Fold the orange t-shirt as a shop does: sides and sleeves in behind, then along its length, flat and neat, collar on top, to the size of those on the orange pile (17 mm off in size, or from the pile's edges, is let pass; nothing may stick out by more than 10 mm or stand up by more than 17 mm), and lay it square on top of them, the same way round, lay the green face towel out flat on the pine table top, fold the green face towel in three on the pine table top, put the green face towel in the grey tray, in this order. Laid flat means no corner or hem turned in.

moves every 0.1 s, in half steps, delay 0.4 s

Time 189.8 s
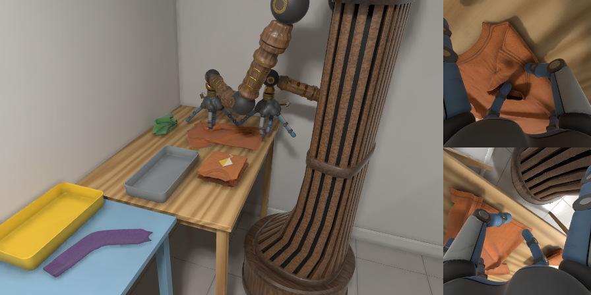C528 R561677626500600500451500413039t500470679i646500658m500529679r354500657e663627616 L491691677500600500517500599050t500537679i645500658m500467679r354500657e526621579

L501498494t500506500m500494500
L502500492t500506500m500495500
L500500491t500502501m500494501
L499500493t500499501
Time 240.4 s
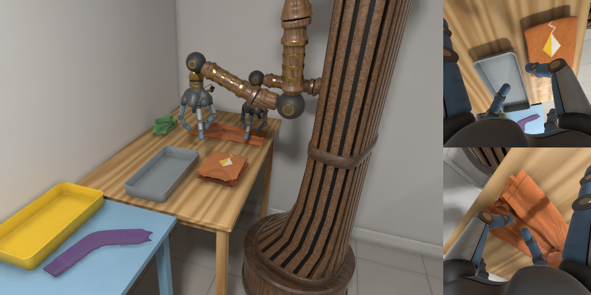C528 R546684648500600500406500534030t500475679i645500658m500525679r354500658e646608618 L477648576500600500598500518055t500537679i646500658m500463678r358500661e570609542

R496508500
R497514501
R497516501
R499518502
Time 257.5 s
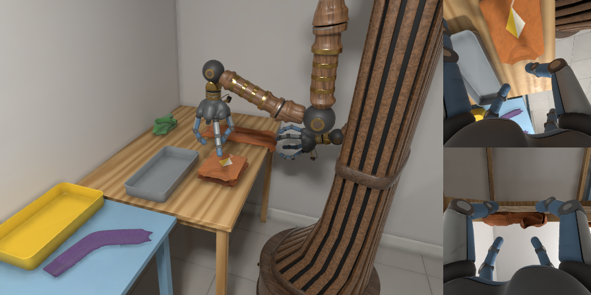C528 R586697633411531533455433441109t500435679i564500679m500564679r436500679e706594581 L495648543500600500598500518055t500537679i646500657m500463678r358500661e588609509

R492498503
R491500505
R489500504
R490498502
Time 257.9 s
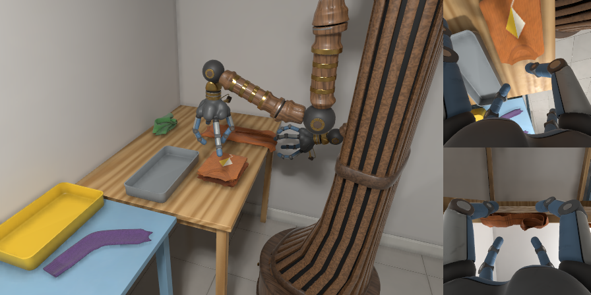C528 R584697634411531533455433441109t500435679i564500679m500564679r436500679e705595581 L495648543500600500598500518055t500537679i646500657m500463678r358500661e588609509

R492498503
R492500503
R490500502
R489498504
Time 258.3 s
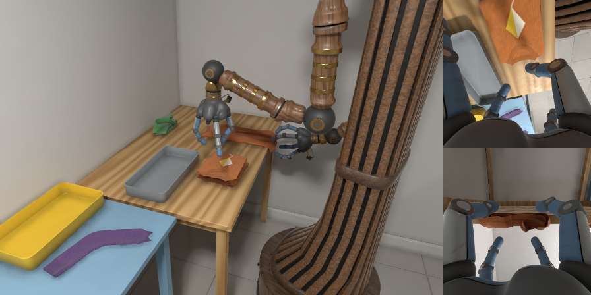C528 R581697635411531533455433441109t500435679i564500679m500564679r436500679e704596582 L495648543500600500598500518055t500537679i646500657m500463678r358500661e588609509

R489498504
R490500502
R490500502
R492500503
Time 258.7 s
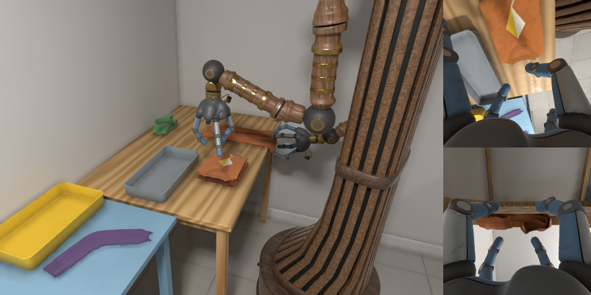C528 R579697636411531533455433441109t500435679i564500679m500564679r436500679e702596583 L495648543500600500598500518055t500537679i646500657m500463678r358500661e588609509

R492500503
R492498503
R489498504
R489500504
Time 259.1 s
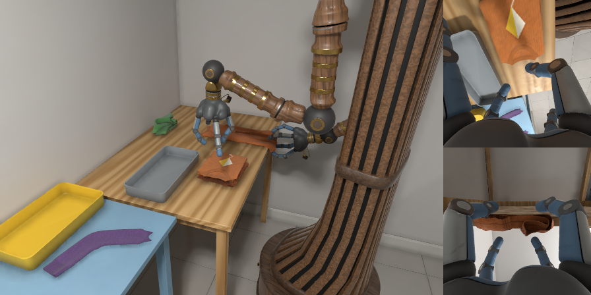C528 R576697637411531533455433441109t500435679i564500679m500564679r436500679e701597583 L495648543500600500598500518055t500537679i646500657m500463678r358500661e588609509

R490500502
R492498503
R492498503
R492498503
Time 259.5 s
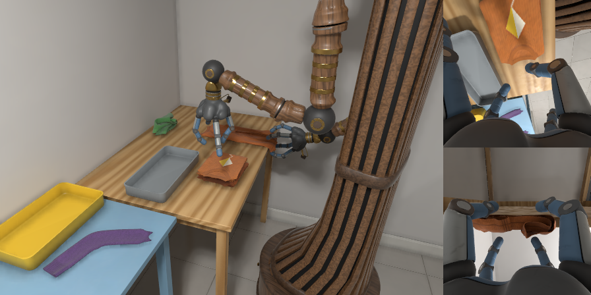C528 R574697638411531533455433441109t500435679i564500679m500564679r436500679e699598584 L495648543500600500598500518055t500537679i646500657m500463678r358500661e588609509

R492500503
R490500502
R490498502
R492496503
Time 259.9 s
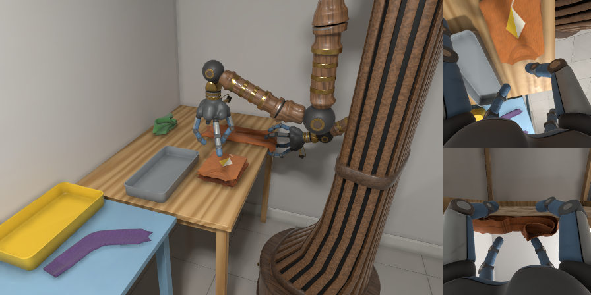C528 R572697638411531533455433441109t500435679i564500679m500564679r436500679e698599584 L495648543500600500598500518055t500537679i646500657m500463678r358500661e588609509

R494494504
R497494501
R501492498
R501492498
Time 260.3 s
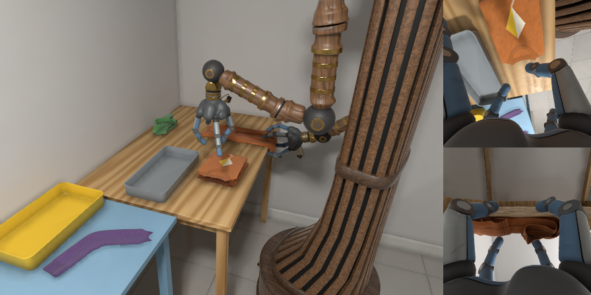C528 R570697639411531533455433441109t500435679i564500679m500564679r436500679e696599585 L495648543500600500598500518055t500537679i646500657m500463678r358500661e588609509

R501492498
R503492499
R503494499
hold
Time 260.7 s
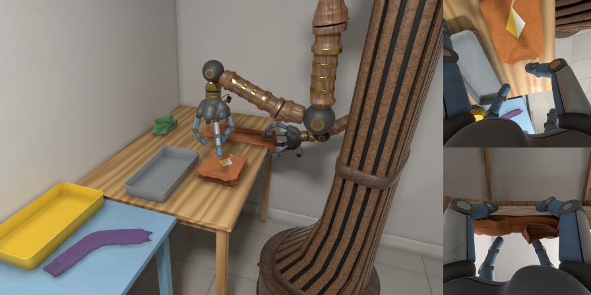C528 R569696640411531533455433441109t500435679i564500679m500564679r436500679e697599585 L495648543500600500598500518055t500537679i646500657m500463678r358500661e588609509

hold
hold
R497500501
R493500501
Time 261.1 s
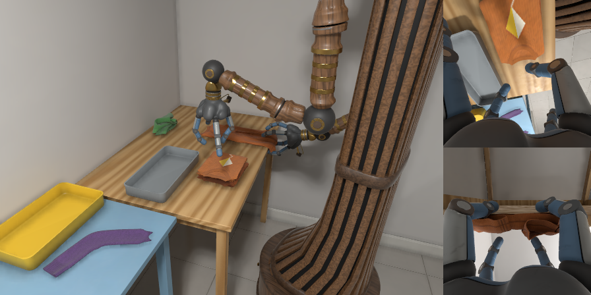C528 R569695640411531533455433441109t500435679i564500679m500564679r436500679e698599585 L495648543500600500598500518055t500537679i646500657m500463678r358500661e588609509

R490502502
R492502503
R491502505
R492502503
R493504501
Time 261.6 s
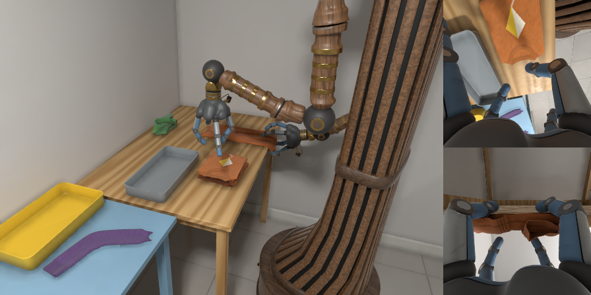C528 R568695640411531533455433441109t500435679i564500679m500564679r436500679e697599585 L495648543500600500598500518055t500537679i646500657m500463678r358500661e588609509

R495506502
R495508502502498501500
R497510501
R498508499500500500500
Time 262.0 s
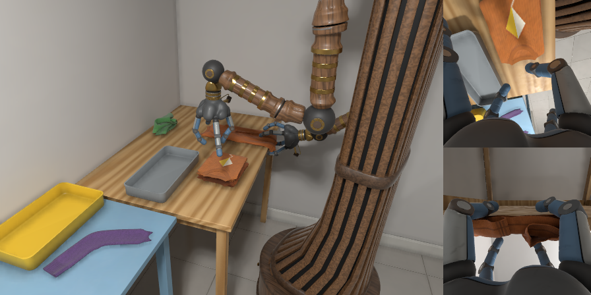C528 R565696641411531533455433441109t500435679i564500679m500564679r436500679e695600586 L495648543500600500598500518055t500537679i646500657m500463678r358500661e588609509

R500508500
R501510498
R501510498
R501510498
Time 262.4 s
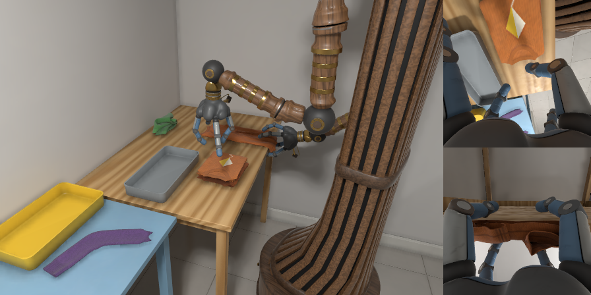C528 R564698641410530532456433440109t500435679i564500679m500564679r436500679e692601587 L495648543500600500598500518055t500537679i646500657m500463678r358500661e588609509

R500510500
R500510500
R501508498
R503504499
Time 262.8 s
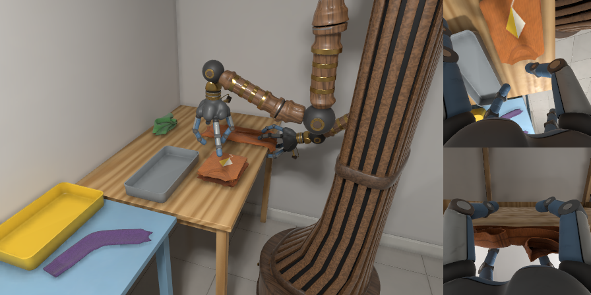C528 R564700641410530532456433441109t500435679i564500679m500564679r436500679e691602588 L495648543500600500598500518055t500537679i646500657m500463678r358500661e588609509

hold
R503500499
hold
hold
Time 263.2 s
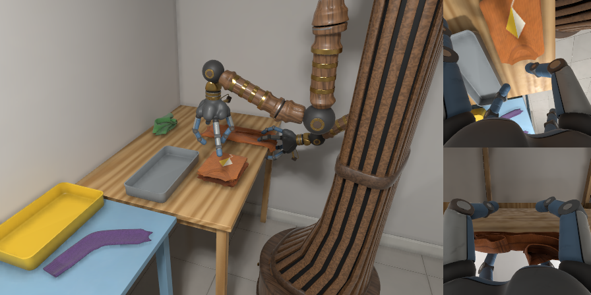C528 R564702641410530532456433441109t500435679i564500679m500564679r436500679e689603588 L495648543500600500598500518055t500537679i646500657m500463678r358500661e588609509

hold
R504498497
R506498496
R511500496
R513500495
R512498494
R511498496
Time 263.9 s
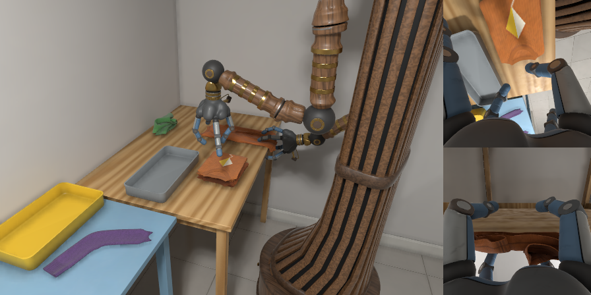C528 R564702641410531532456433441110t500435679i564500679m500565679r436500679e689603588 L495648543500600500598500518055t500537679i646500657m500463678r358500661e588609509

R511498496
R509500495
hold
hold
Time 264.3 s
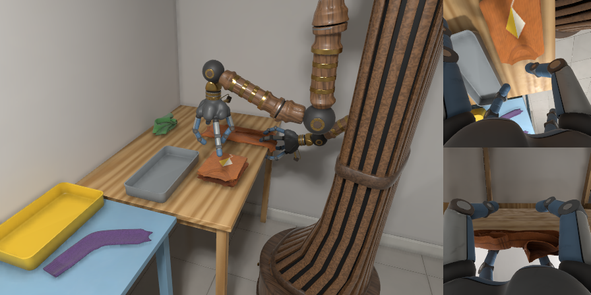C528 R566702640410531532456433441110t500435679i564500679m500565679r435500679e690602588 L495648543500600500598500518055t500537679i646500657m500463678r358500661e588609509

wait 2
R503502499
R503504499
R501504498
R500504500
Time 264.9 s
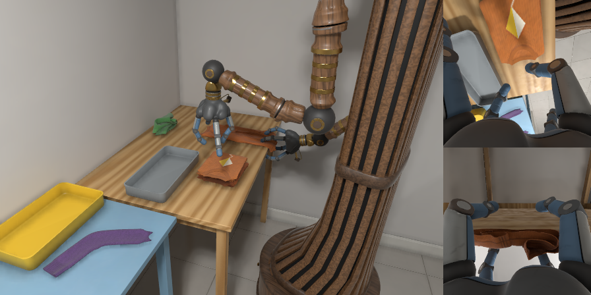C528 R568703640410531532456433441110t500435679i564500679m500565679r435500679e691602587 L495648543500600500598500518055t500537679i646500657m500463678r358500661e588609509

hold
R503502499
Rm501499500
hold
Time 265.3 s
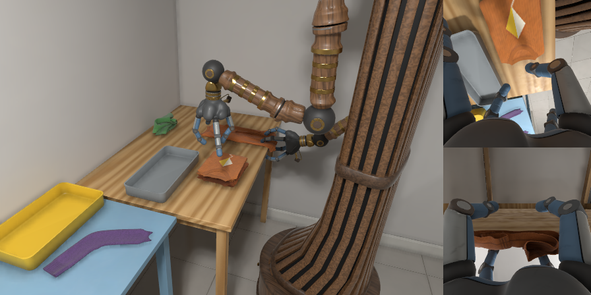C528 R568704640410530532456433441110t500435679i564500679m500565679r435500679e690602587 L495648543500600500598500518055t500537679i646500657m500463678r358500661e588609509

hold
Rr501498500
Rm502498500r502498499
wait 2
Rm502497500
R503502499
R504504497r502498500
R506504496
R511502496
R513502495m503496499
R514502494m504496499r503497500
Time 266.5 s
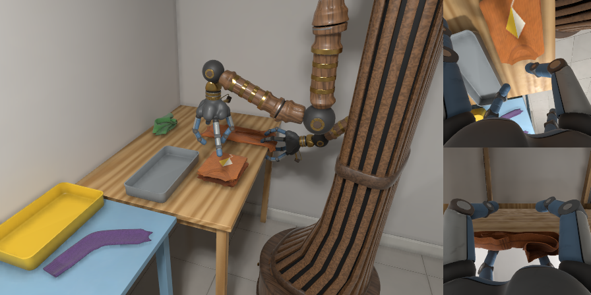C528 R568704640410530532456433441111t500435679i564500679m499566679r435501678e690602588 L495648543500600500598500518055t500537679i646500657m500463678r358500661e588609509

R517502493
R517502493m504496499r504497500
R516502494m504495500
hold
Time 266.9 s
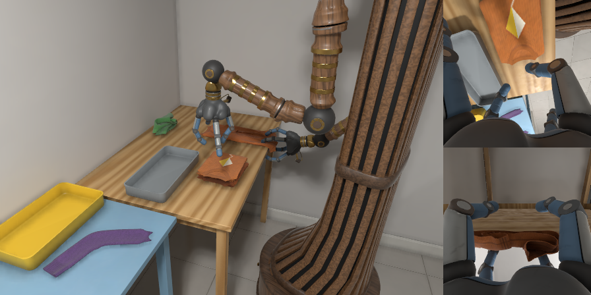C528 R569704640410530532456433441111t500435679i564500679m499566679r434501679e691602587 L495648543500600500598500518055t500537679i646500657m500463678r358500661e588609509

Rr504498500
Rm504495499
Rr504498500
Rm504494499
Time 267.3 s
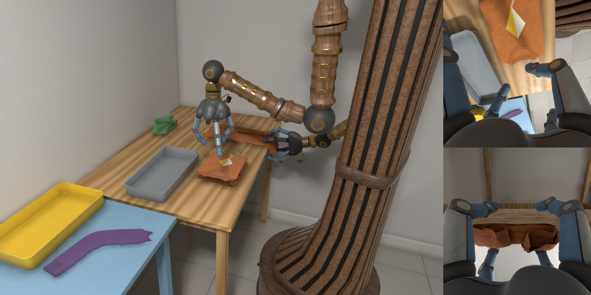C528 R571704639410530532456433441111t500435679i564500679m499566679r434500679e692601586 L495648543500600500598500518055t500537679i646500657m500463678r358500661e588609509

Rr505498499
hold
hold
hold
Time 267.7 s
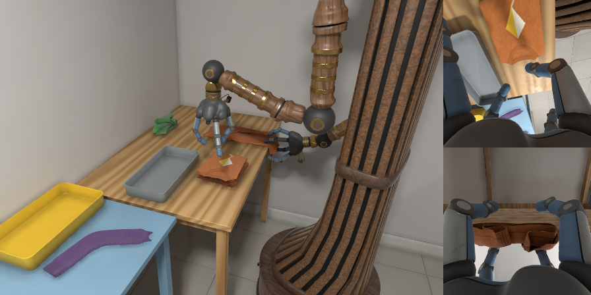C528 R572704639410530532456433441111t500435679i564500679m500566679r435500679e692601586 L495648543500600500598500518055t500537679i646500657m500463678r358500661e588609509

hold
hold
hold
Rm503493500r504497500
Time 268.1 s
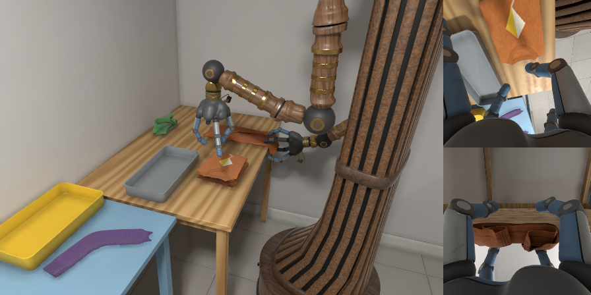C528 R572704639410530532456433441110t500435679i564500679m500565679r435500679e692601586 L495648543500600500598500518055t500537679i646500657m500463678r358500661e588609509

hold
R504502497m503493499
R504498497
R503494499499500497500
R500490500r504499499
R500488500m502496500r503499499
R498488499m500498500r501500500
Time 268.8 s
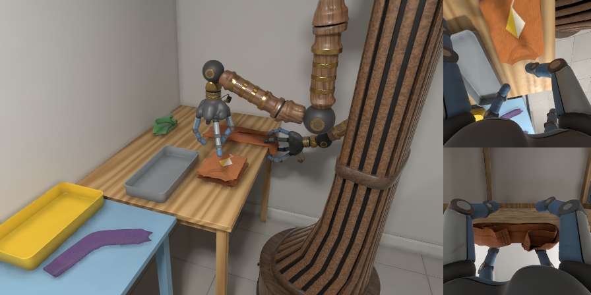C528 R572704638410530532456433441109t500435679i564500679m500564679r435499679e693601586 L495648543500600500598500518055t500537679i646500657m500463678r358500661e588609509

R497488501m499500500r498501500
R497490501m498504501r497502501
R497490501m498505500r497502500
R496488500m498504500
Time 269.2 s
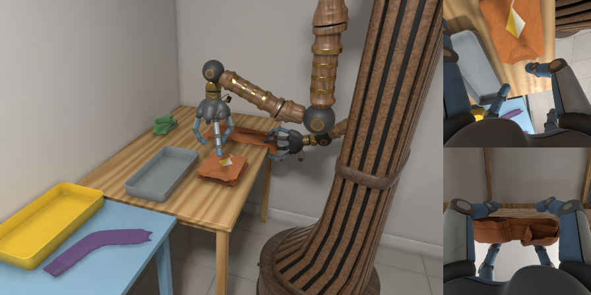C528 R572702639411531532455433441105t500435679i564500679m503560678r439498678e694600586 L495648543500600500598500518055t500537679i646500657m500463678r358500661e588609509

R496488500
R498490499
R503492499
R508494497
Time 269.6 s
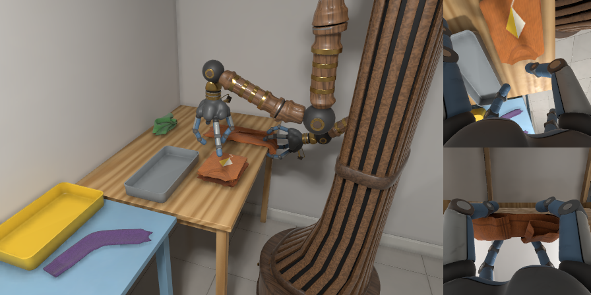C528 R571699639411531532455433441108t500435679i564500679m501563679r436500679e695600586 L495648543500600500598500518055t500537679i646500657m500463678r358500661e588609509

R511496496i499500500
R512496494t500501500
R512496494
R512496494t500502500i498500500m500498500r502500500
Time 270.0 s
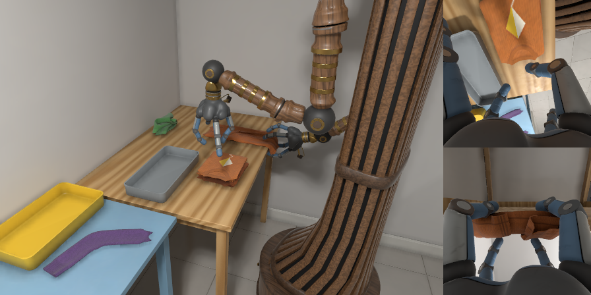C528 R570698639411531532455433441109t500435679i564500679m500564679r436500679e697599585 L495648543500600500598500518055t500537679i646500657m500463678r358500661e588609509

R511496496t500504499i493500499m500494499r506500499
R511494496t500509498i486500497m500486498r514500498
R509494495t500514497i480500496m500481496r520500496
R509494495i485500497m500485497r515500497
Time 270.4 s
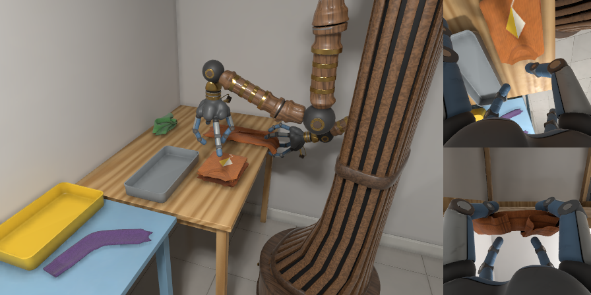C528 R573697638411531532455433441108t500436679i564500679m500564679r436500679e698598585 L495648543500600500598500518055t500537679i646500657m500463678r358500661e588609509

R512494494t500506500i495500500m500494500r506500500
R512494494i500500502m500500502r500500502
R511494496i502500502m500502502r498500502
R508492497t500497502i505500502m500505502r495500502
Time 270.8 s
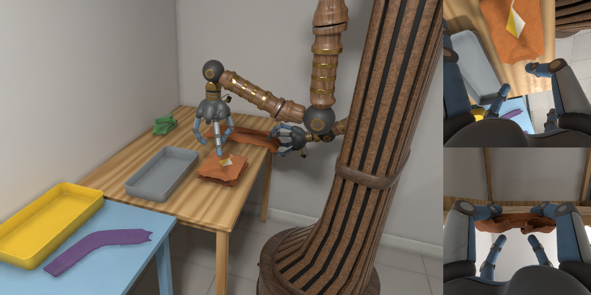C528 R574696638411531532455433441087t500445677i551500676m500552677r448500677e700597584 L495648543500600500598500518055t500537679i646500657m500463678r358500661e588609509

R508492497t500495502i508500502m500507502r493500502
R508492497t500495501i508500501m500508501r492500501
R506492496t500499501i503500501m500503501r497500501
R506492496t500501500
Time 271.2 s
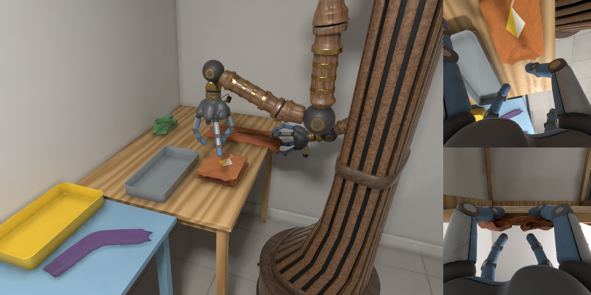C528 R577695637411531532455433441076t500451677i546500677m500547677r454500677e703596583 L495648543500600500598500518055t500537679i646500657m500463678r358500661e588609509

R504490497t500504500i497500500m500496500r504500500
R503490499t500505498i492500498m500493498r507500498
R503490499t500510497i485500496m500486496r514500496
R503490499t500513496i481500494m500482494r518500494
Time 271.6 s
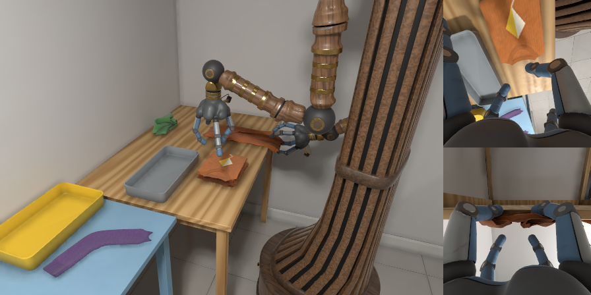C528 R578693636411531532455433441087t500446679i553500679m500554679r447500679e704595582 L495648543500600500598500518055t500537679i646500657m500463678r358500661e588609509

R503492499m500485496r515500496
Rt500507499i491500498
Rt500502501i499500501m500499501r501500501
R501500498t500499502i503500503m500503503r497500503
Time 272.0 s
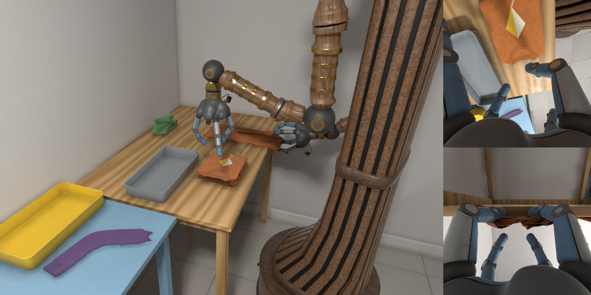C528 R579691636411531532455433441069t500455677i542500676m500543676r457500676e706594582 L495648543500600500598500518055t500537679i646500657m500463678r358500661e588609509

Rt500498502i504500503m500504503r496500503
Rt500498502i504500503m500504503r496500503
Ri503500502m500503502r497500502
hold
hold
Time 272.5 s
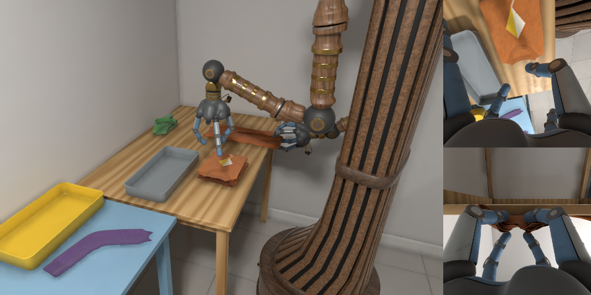C528 R579690636411531532455433441053t500462676i534500675m500534675r466500675e707594582 L495648543500600500598500518055t500537679i646500657m500463678r358500661e588609509

hold
Rt500503499i497500499m500497499r503500499
R501502498t500507498i491500497m500491497r509500497
Rt500511496i485500494m500485494r515500494
R501502498t500509497i487500495m500487495r513500495
Rt500507498i491500497m500491497r509500497
R500502500t500504499i495500499m500495499r505500499
Rt500503500i496500500m500496500r504500500
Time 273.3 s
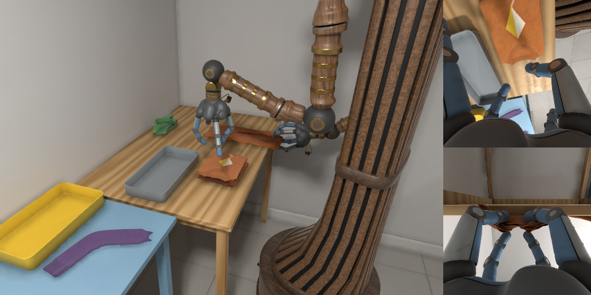C528 R579691636411531532455433441047t500465677i532500676m500532676r468500676e706594582 L495648543500600500598500518055t500537679i646500657m500463678r358500661e588609509

R502502501t500503500i496500500m500497500r503500500
Rt500503500m500497500r503500500
R501500498t500504500i496500499m500496499r504500499
R501502498
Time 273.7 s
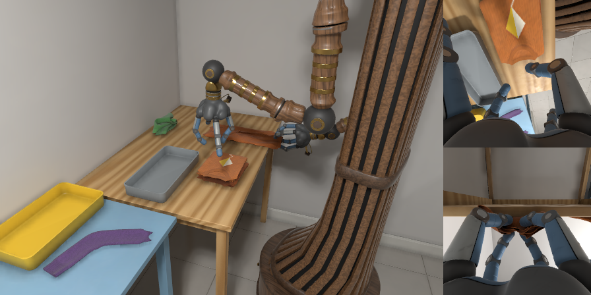C528 R579691636411531532455433441027t500474674i520500672m500521672r479500672e706594582 L495648543500600500598500518055t500537679i646500657m500463678r358500661e588609509

Rt500503499i496500499m500496499r503500499
Rt500503499i496500499r503500499
Rm501497499r503500500
Rt500502500m501497499
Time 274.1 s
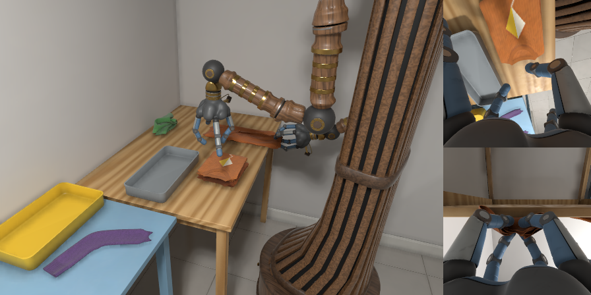C528 R579692636411531532455433441019t500478674i517500672m500517672r483500672e706594582 L495648543500600500598500518055t500537679i646500657m500463678r358500661e588609509

R501500498t500502500i497501499m501496499r502500500
Ri496501499
Rt500502500m501496499r502500500
Rt500502499i495501498m501495498r503500499
Rt500503500
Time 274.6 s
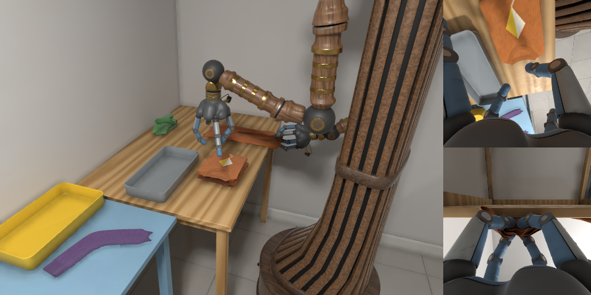C528 R579692636411531532455433441014t500481673i515499672m499515672r486500671e706594582 L495648543500600500598500518055t500537679i646500657m500463678r358500661e588609509

Ri495502498m502495498r503500499
Rt500503499i495502498r503500499
Rt500503499i494502498m502494498r505499499
Rt500504498r505499498
Ri493502497m502493497
Rr506499497
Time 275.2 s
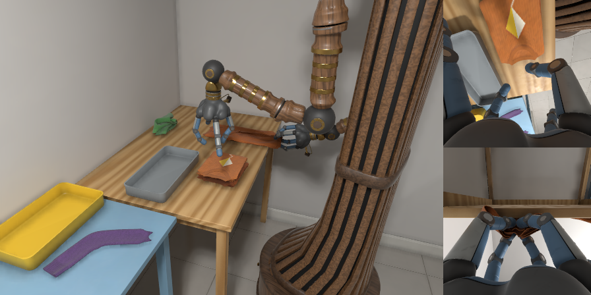C528 R579692636411531532455433441011t500483674i514498673m498514673r487501672e705594582 L495648543500600500598500518055t500537679i646500657m500463678r358500661e588609509

R505498498i493502496m502493496
R511498496499500497500t500505498
R514496494
R517494493499500497500i493502496
R522496491i492502496m502492496
R525496490499500497500
R525494490499500497500
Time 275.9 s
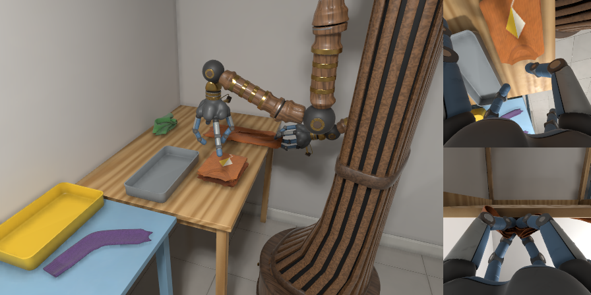C528 R580692636411532532455433441010t500484675i513498674m498514674r488501673e706594582 L495648543500600500598500518055t500537679i646500657m500463678r358500661e588609509

R525492490499500497500r507499497
R528492489500500496500
R530490488498500495500t500505498
R530490488497500496500
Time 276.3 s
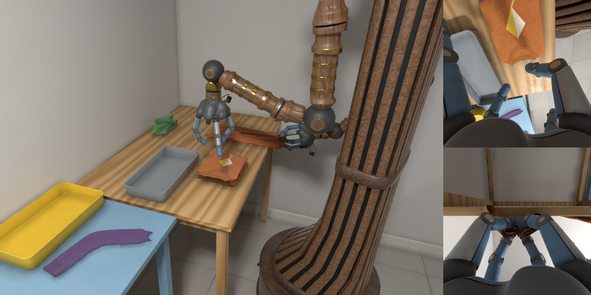C528 R584691634412534532453434442010t500484675i513498674m498513674r488501673e710591580 L495648543500600500598500518055t500537679i646500657m500463678r358500661e588609509

R530490488499500497500t500506497
R530490488500500496500i491503496m502491496
R530488488498500495500r508499496
R530488488496500494500
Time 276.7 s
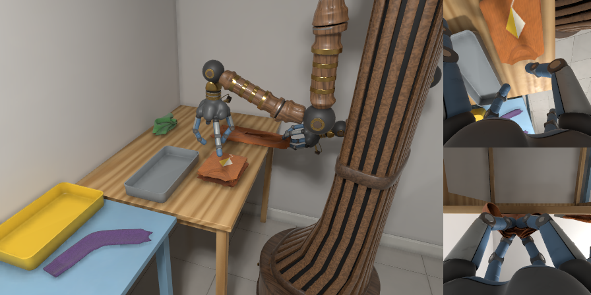C528 R590690632413538532451435442010t500484675i513497674m498513674r488501674e716588579 L495648543500600500598500518055t500537679i646500657m500463678r358500661e588609509

R532486489496500494500t500506497i491502495
R530486488498500495500m503490495
R530486488499500493500t500507497
R528486487499500493500
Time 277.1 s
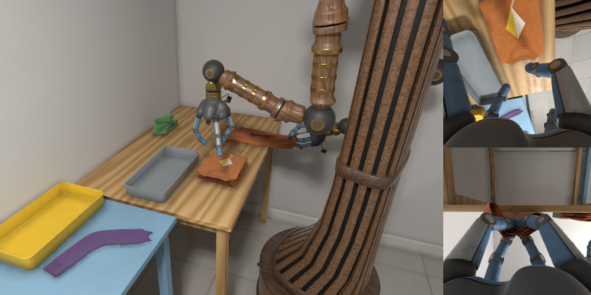C528 R597688629414541531449436443009t500484676i512498675m497513675r488501674e721583577 L495648543500600500598500518055t500537679i646500657m500463678r358500661e588609509

R526484488498500495500i490503494r509499495
R528486489498500495500t500507496
R525484490498500495500m502490494
R522486491498500495500
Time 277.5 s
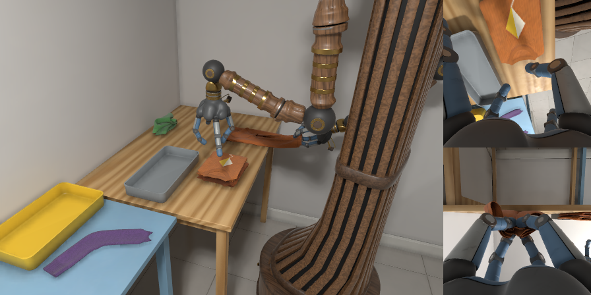C528 R604685627417547530445438445009t500484676i512497675m498513675r488501674e728577576 L495648543500600500598500518055t500537679i646500657m500463678r358500661e588609509

R521486493498500495500
R520486492498500495500
R517488493497500496500
R514490494497500496500
